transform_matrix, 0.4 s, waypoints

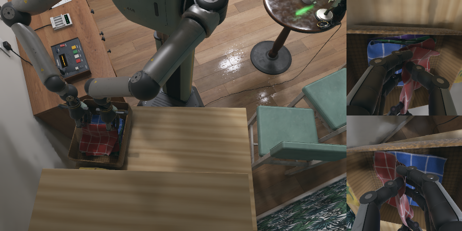R 532 -203 872, 22 7 -97, -92 -32 -23, 1, tips 0 -9 143, 23 -4 145, 0 9 147, -23 3 145. L 481 -63 871, 21 8 -97, 92 31 23, 0, tips 0 11 144, 23 5 144, 0 -7 148, -23 1 145. Base. Camera 702 418 2008, -33 -19 -93, -44 90 -3
right matrix: 0.326 -0.919 0.222 0.532 -0.945 -0.318 0.074 -0.203 0.002 -0.234 -0.972 0.872; gripper: 0.001; thumb: 0.000 -0.009 0.143; index: 0.023 -0.004 0.145; middle: 0.000 0.009 0.147; ring: -0.023 0.003 0.145
left matrix: -0.319 0.923 0.214 0.481 0.948 0.310 0.075 -0.063 0.003 0.226 -0.974 0.871; gripper: 0.000; thumb: 0.000 0.011 0.144; index: 0.023 0.005 0.144; middle: 0.000 -0.007 0.148; ring: -0.023 0.001 0.145
base: 0.000 0.000 0.000

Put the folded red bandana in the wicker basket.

right matrix: 0.325 -0.919 0.222 0.508 -0.946 -0.317 0.074 -0.212 0.002 -0.234 -0.972 0.846; gripper: 0.000; thumb: 0.000 -0.003 0.140; index: 0.023 -0.006 0.144; middle: 0.000 0.001 0.144; ring: -0.023 -0.001 0.144
left matrix: -0.319 0.923 0.214 0.457 0.948 0.310 0.074 -0.071 0.002 0.227 -0.974 0.845; thumb: 0.000 0.003 0.140; middle: 0.000 0.001 0.143; ring: -0.023 0.003 0.144
